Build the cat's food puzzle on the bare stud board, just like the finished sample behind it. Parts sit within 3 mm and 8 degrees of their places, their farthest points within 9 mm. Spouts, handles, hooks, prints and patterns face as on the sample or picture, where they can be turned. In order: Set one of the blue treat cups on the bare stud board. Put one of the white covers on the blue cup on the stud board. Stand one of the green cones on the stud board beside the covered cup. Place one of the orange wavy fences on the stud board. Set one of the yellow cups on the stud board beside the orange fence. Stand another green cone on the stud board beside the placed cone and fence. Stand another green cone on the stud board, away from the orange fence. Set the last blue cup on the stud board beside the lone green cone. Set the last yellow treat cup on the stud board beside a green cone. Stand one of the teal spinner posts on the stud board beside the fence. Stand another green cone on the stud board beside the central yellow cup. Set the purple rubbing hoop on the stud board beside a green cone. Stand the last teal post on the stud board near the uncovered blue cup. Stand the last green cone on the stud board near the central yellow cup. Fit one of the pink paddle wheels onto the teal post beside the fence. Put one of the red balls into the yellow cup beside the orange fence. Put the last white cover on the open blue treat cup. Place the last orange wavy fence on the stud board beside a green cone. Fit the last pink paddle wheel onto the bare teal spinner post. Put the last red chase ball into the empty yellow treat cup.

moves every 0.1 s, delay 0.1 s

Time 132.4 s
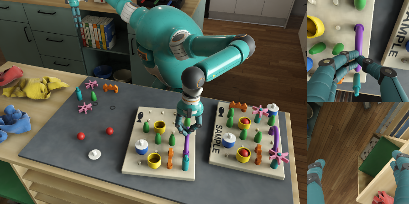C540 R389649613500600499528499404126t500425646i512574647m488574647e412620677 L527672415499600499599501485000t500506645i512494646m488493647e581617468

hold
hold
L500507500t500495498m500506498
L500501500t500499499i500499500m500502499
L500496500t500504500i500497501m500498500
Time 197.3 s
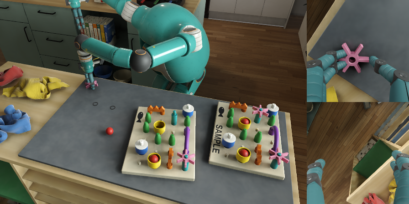C540 R391649608500600500539500408126t500425646i512574647m488574647e407620675 L418692519500600500536500407040t500529645i512471646m488471646e484640484

L500499500t500482494i500516496m500515496
L501493499t500484496i500515497m500514497
L503485498t500485496i500514497m500513497
L508479494501499499500t500486496i500513497m500512497e508486494
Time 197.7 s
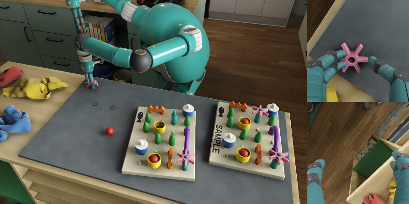C540 R391649608500600500539500408126t500425646i512574647m488574647e407620675 L418691519500600500536500407039t500528645i512472646m488472646e484639484

L516477489501498499500t500487497i500511498m500510498
L525478481500496500500t500488497
L534482476500495500500i500510498m500509498
L539486472500494499500t500489497
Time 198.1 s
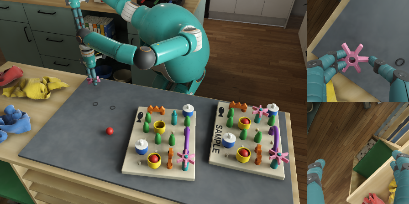C540 R391649608500600500539499408126t500425646i512574647m488574647e407620675 L426681513500600500540500408040t500529645i512472647m488472646e494633476

L541489470500493499500i500509498m500508498
L542490470500493500500e544492476
L542490470500494500500t500490497
L542490470500494499500
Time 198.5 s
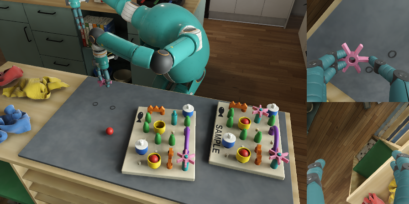C540 R391649608501600500539499408126t500425646i512574647m488574647e406620675 L444676500499600500549500413040t500529645i512472647m488472646e513631465

L541491470500494499500
L541490470500494499500t500488497
L542490470500494499500i500510498m500509498
L542490470500493499500t500487497e548492496
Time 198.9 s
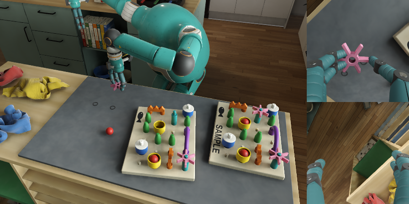C540 R391649608500600500539499408126t500425646i512574647m488574647e407620675 L460673488500600500556500417040t500529645i512472647m488472646e528630461

L541490470500493500500
L541490470500494500500t500488497
L542491470499494499500
L542490470499494499500
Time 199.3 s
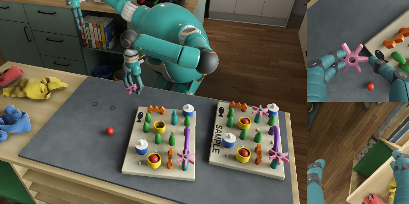C540 R391649608500600500539499408126t500425646i512574647m488574647e407620675 L480668474500600500564500423040t500529645i512472647m488472646e555626461

L542490470500494499500
L542490470500494500500
L542490470500493500500
L541491470500493499500
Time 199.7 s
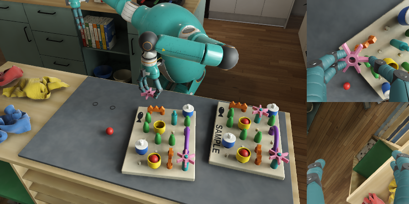C540 R391649608500600500539499408126t500425646i512574647m488574647e407620675 L498664461500600499571500430040t500529645i512472647m488472646e573624466

L541491470499494499500t500489497i500509498m500508498
L539495472499494499500
L534499476499495500500
L524507482500496500500m500509498
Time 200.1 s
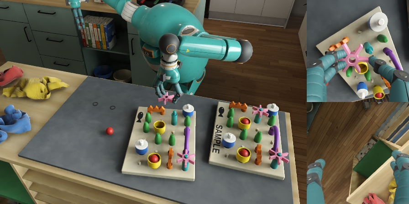C540 R391649608500600500539499408126t500425646i512574647m488574647e407620675 L514661449501600499577499436040t500529645i512472647m488472646e582622471

L515513489
L507513495
L502508499
L500504500
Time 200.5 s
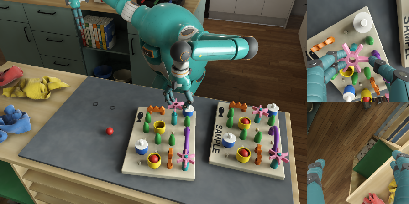C540 R391649608500600500539499408126t500425646i512574647m488574647e407620675 L521665444501600500579499439040t500529645i512472647m488472646e588621475

hold
hold
hold
L498502500
L497505499500499500500
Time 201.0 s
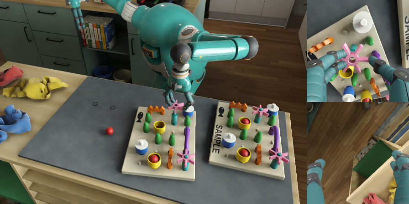C540 R391649608500600500539500408126t500425646i512574647m488574647e407620675 L521666444501600499579499439040t500529645i512472647m488472646e587621475

L497506498
L498506498501500501500
L499506499
L500506499
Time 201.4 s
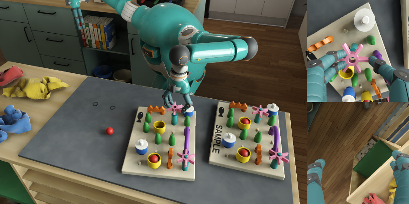C540 R391649608500600500539500408126t500425646i512574647m488574647e407620675 L520668443500600500579500439040t500529645i512472647m488472646e587622475

L500507500
L500509500
L500509500
L500508500
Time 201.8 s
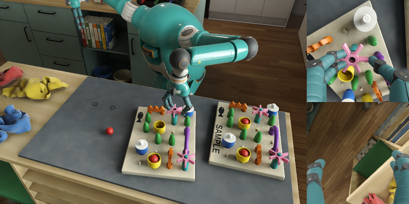C540 R391649608500600500539500408126t500425646i512574647m488574647e407620675 L520672443500600500579500439040t500529645i512472647m488472646e587622475

L500507500
L500505500
L500503500
hold
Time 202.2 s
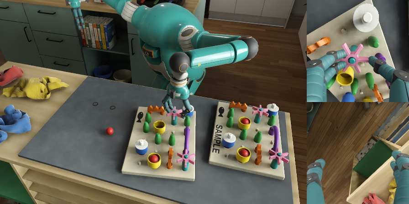C540 R391649608500600500539500408126t500425646i512574647m488574647e407620675 L520675443500600500579500439040t500529645i512472647m488472646e588622475

hold
Lt500492498i500507498m500507498
Lt500497500i500503500m500502500
Lt500501500i500499500m500499500
Lt500502500i500498500m500498500
Lt500503500i500497500m500497500
Lt500504500i500496500m500496500
Lt500504500i500496500m500496500
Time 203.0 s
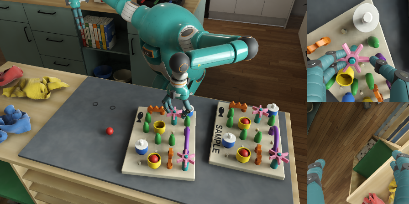C540 R391649608500600500539500408126t500425646i512574647m488574647e407620675 L520675443500600500579500439046t500532646i512469647m488469646e588622475

hold
hold
hold
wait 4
L498492500
